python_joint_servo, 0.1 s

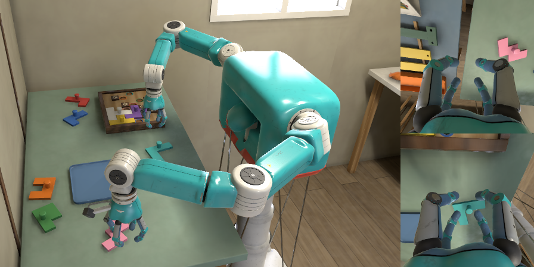R joints 59 80 -66 130 84 -80 -71, 343 -314 92, 0 1 -100, -70 71 0, 44, tips 0 -29 123, 29 0 123, 0 28 123, -28 0 123. L joints 79 52 -63 66 -93 96 -9, 577 321 177, 1 1 -100, 78 -62 0, 45, tips 0 29 123, 29 0 123, 0 -29 123, -29 0 123. Torso joints 475. Base. Camera 696 1074 993, -31 -77 -55, -94 33 6
right.servo_j([1.036, 1.400, -1.146, 2.271, 1.475, -1.393, -1.239])
right.gripper.move(0.044)
right.move_thumb(0.000, -0.029, 0.123)
right.move_index(0.029, 0.000, 0.123)
right.move_middle(0.000, 0.028, 0.123)
right.move_ring(-0.028, 0.000, 0.123)
left.servo_j([1.379, 0.904, -1.096, 1.159, -1.622, 1.674, -0.149])
left.gripper.move(0.045)
left.move_thumb(0.000, 0.029, 0.123)
left.move_index(0.029, 0.000, 0.123)
left.move_middle(0.000, -0.029, 0.123)
left.move_ring(-0.029, 0.000, 0.123)
torso.move(0.475)
base.move(0.000, 0.000, 0.000)

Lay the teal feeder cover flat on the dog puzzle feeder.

right.servo_j([1.064, 1.234, -1.169, 2.301, 1.408, -1.452, -1.003])
right.move_index(0.028, 0.000, 0.123)
left.servo_j([1.379, 0.904, -1.096, 1.160, -1.622, 1.674, -0.148])
left.gripper.move(0.044)
left.move_thumb(0.000, 0.028, 0.123)
left.move_index(0.028, 0.000, 0.123)
left.move_ring(-0.028, 0.000, 0.123)
